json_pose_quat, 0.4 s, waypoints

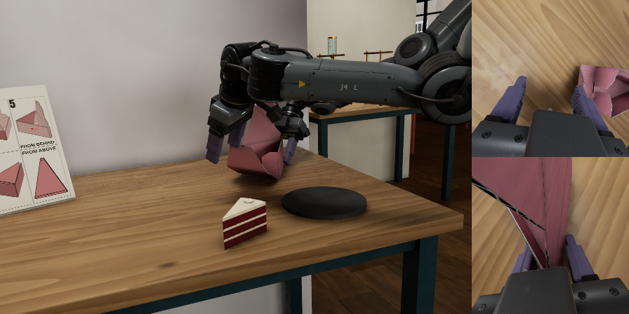R 611 -126 21, 10 63 -77, 99 -15 0, 45. L 641 143 112, 40 -28 -88, -20 -96 21, 70. Base. Camera 254 907 306, 41 -88 -24, -91 -41 -6
{"right": {"position": [0.611, -0.126, 0.021], "rotation": [0.221, -0.713, -0.612, -0.261], "gripper": 0.045}, "left": {"position": [0.641, 0.143, 0.112], "rotation": [0.126, 0.965, -0.074, 0.216], "gripper": 0.070}, "base": [0.000, 0.000, 0.000]}

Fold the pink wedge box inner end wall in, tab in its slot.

{"right": {"position": [0.610, -0.126, 0.019], "rotation": [0.220, -0.714, -0.612, -0.260], "gripper": 0.040}, "left": {"position": [0.641, 0.112, 0.065], "rotation": [0.112, 0.981, -0.062, 0.149], "gripper": 0.022}, "base": [0.000, 0.000, -0.001]}
